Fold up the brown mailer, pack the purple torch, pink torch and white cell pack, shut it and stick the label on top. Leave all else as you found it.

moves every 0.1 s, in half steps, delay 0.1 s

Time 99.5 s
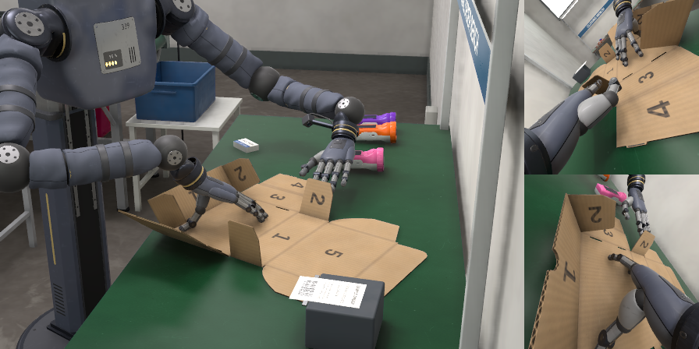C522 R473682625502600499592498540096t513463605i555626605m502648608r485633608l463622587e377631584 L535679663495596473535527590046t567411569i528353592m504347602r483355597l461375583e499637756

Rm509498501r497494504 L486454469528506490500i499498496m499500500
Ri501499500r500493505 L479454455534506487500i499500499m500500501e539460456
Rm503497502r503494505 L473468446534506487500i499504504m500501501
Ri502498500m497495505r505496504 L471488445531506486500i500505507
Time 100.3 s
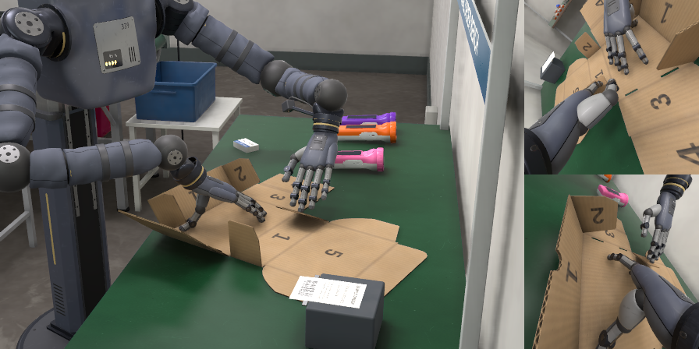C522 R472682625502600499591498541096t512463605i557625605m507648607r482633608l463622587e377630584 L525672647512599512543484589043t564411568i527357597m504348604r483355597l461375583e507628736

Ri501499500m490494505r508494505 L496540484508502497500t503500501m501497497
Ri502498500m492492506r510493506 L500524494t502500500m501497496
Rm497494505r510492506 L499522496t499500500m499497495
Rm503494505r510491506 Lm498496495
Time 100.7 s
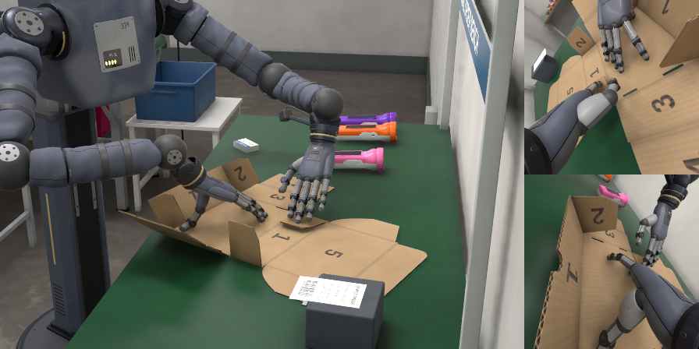C522 R473682626503600499591498541096t512463605i558624605m498646608r483632610l463622587e377630584 L525676646513598514543482588044t566411569i527357597m505345601r483355597l461375583e506629732

L499510498506502500500m497496495
L507480512499500503500m495496494
L522450530489496506500t501500500m497496494
L537450553482494509500t502500500m500498496
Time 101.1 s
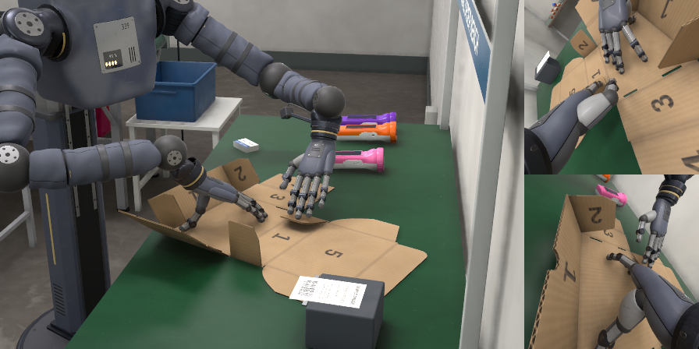C522 R473682625503600500592497540096t514463604i559623605m502646609r486632610l463622587e377630584 L525673647512599510544486589046t564411569i527357597m502342596r483355597l461375583e506629734

L544470567477494513500t503500500m502503504
L549480569471494515500t503500500m503505507
L548480561471492515500m502505507
L542466538473492514500
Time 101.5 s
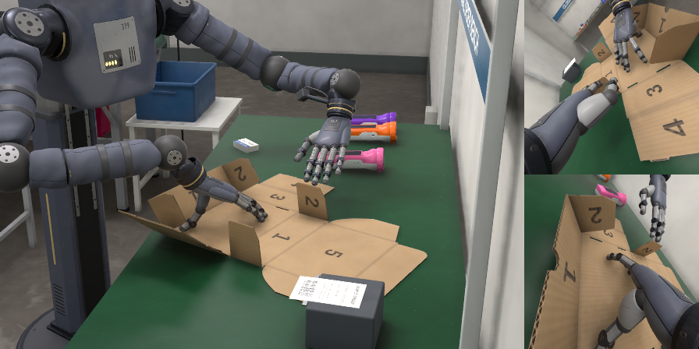C522 R473682625503600499592497540096t513463604i559623605m502646609r486632610l463622587e377630584 L534665661502600491540507592045t568411569i527357597m504344599r483355597l461375583e506628750

L529456509478492515500
L508468482488488519500
L491490465496484525500t498500500
L483504453502480529500t496500500
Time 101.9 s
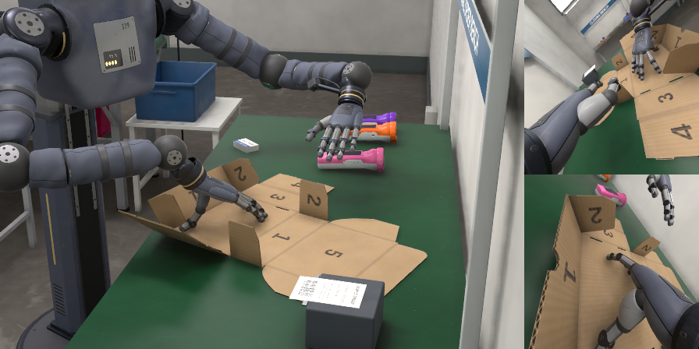C522 R473682625503600499592497540096t513463604i559623605m502646609r486632610l463622587e377630584 L537657661491597477530525592044t568411569i527357597m504346602r483355597l461375583e505628755

L477512449505480530500
L473512446507480530500
L473512446507480531500e499508468
L473510446506480532500
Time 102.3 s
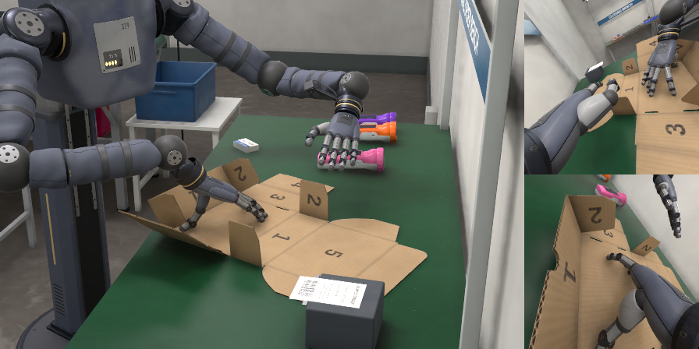C522 R473682625503600499592497540096t513463604i559623605m502646609r486632610l463622587e377630584 L531658650472593478509526596044t564410569i527357597m504346602r483355597l461375583e505631748

L475510443506478532500
L477508443505478530500t501500500
L477506443505480530500t503500500
L476504441506480532500t503500500
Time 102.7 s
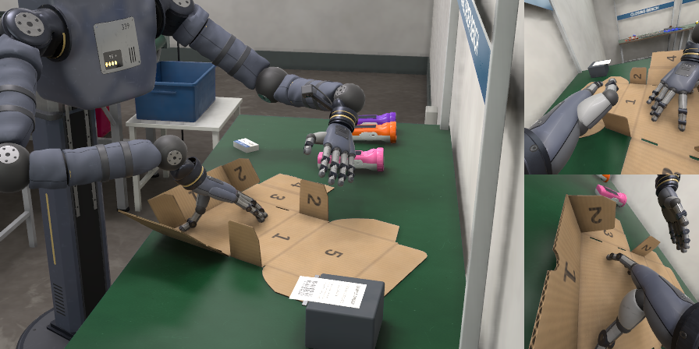C522 R473682625503600499592497540096t513463604i559623605m502646609r486632610l463622587e377631584 L524660638454585476488521597044t565411569i527357597m504346602r483355597l461375583e504633740

L478506442505480530500t503500500
L483514449505482526500
L488524457503486520500
L493544475502492512500
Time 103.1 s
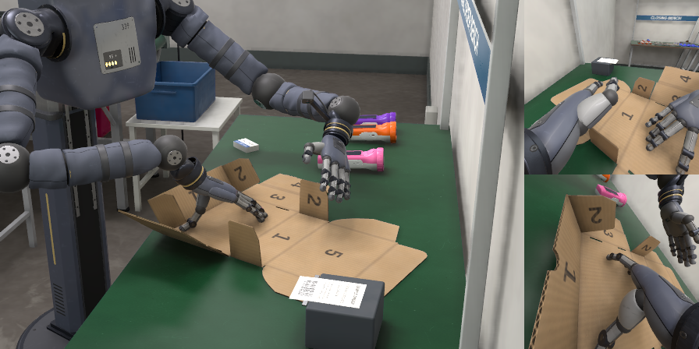C522 R473682625503600499592497540096t513463604i559623605m502646609r486632610l463622587e377631584 L518661626440575471471513595044t569411569i527357597m504346602r483355597l461375583e502635731

L498558490
L501540497t498500500
L504514499t496500500
hold
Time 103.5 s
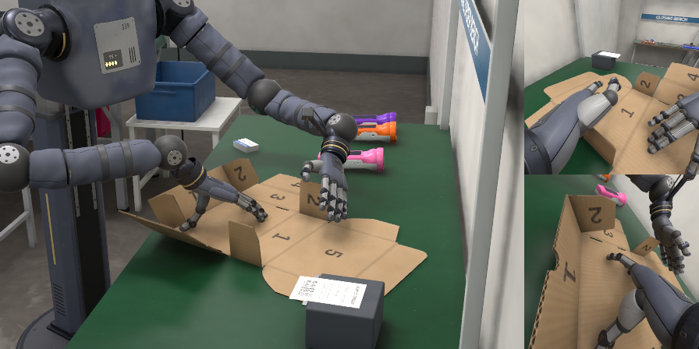C522 R473682625503600499592497540096t513463604i559623605m502646609r486632610l463622587e377631584 L517669624438573471468511594044t567411569i527357597m504346602r483355597l461375583e499638728

hold
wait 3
Lt501500500
L504502499501500502500t502500500
Lt503500500
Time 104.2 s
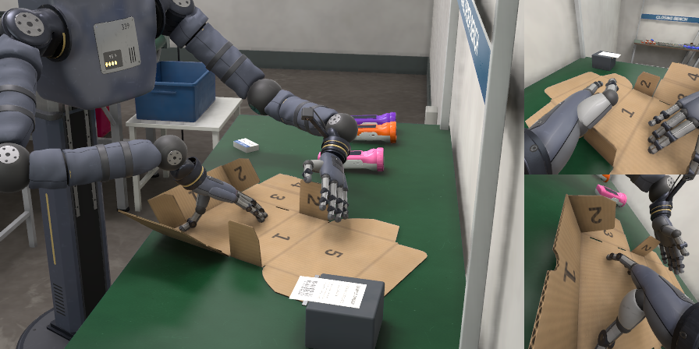C522 R473682625503600499592497540096t513463604i559623605m502646609r486632610l463622587e377631584 L517669624439573471468511594044t565410569i527357597m504346602r483355597l461375583e499638728

Lt503500500
hold
L498508501
L492514501
L488520502
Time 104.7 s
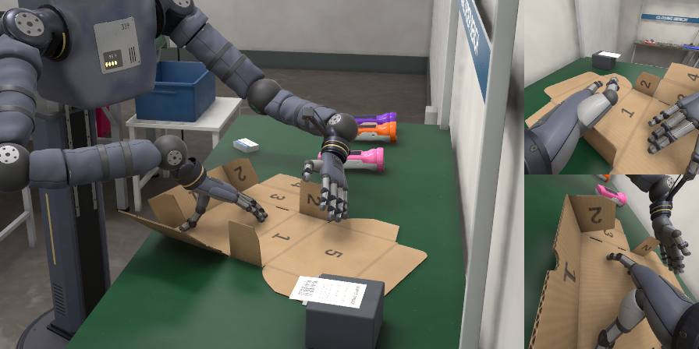C522 R473682625503600499592497540096t513463604i559623605m502646609r486632610l463622587e377631584 L517669624438573471468511594044t569411569i527357597m504346602r483355597l461375583e498639728

L486520503t498500500
L490516502t496500499
hold
hold
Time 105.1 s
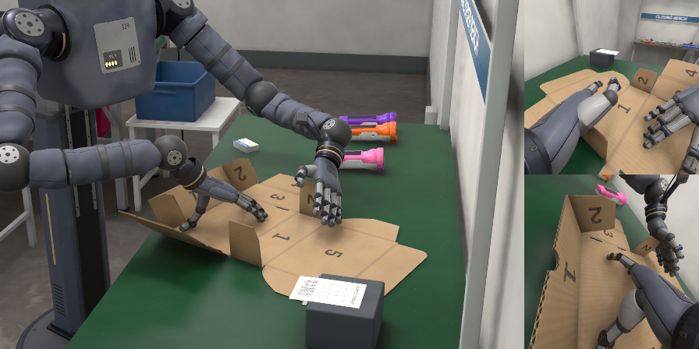C522 R473682625503600499592497540096t513463604i559623605m502646609r486632610l463622587e377631584 L514672625438573471468511594044t567410569i527357597m504346602r483355597l461375583e497640730

L498504501498502501500
L489500510490510495500
L480494522484518491500
L474494529481524490500t501500501
